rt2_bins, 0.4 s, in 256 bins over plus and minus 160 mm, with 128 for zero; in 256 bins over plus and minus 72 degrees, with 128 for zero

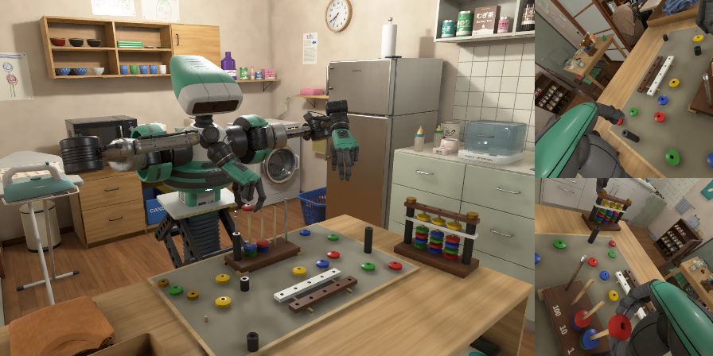R 436 -59 190, 0 1 -100, 83 55 0, 31, tips 15 22 124, 24 68 125, 6 69 126, -10 43 56, -22 42 51. L 473 267 243, 0 0 -100, -87 49 0, 96, tips 15 12 123, 24 -105 124, 6 -106 125, -10 -40 67, -21 -39 59. Base. Camera 1298 -607 557, -78 56 -27, 59 81 -2

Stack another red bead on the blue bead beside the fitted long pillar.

0 129 128 121 128 128 128 213 128 128 128 128 128 128 128 128 128 128 128 128 128 128 128 128 128 128 128 128 128 0 128 128 128 128 128 128 128 128 128 128 128 128 128 128 128 128 128 128
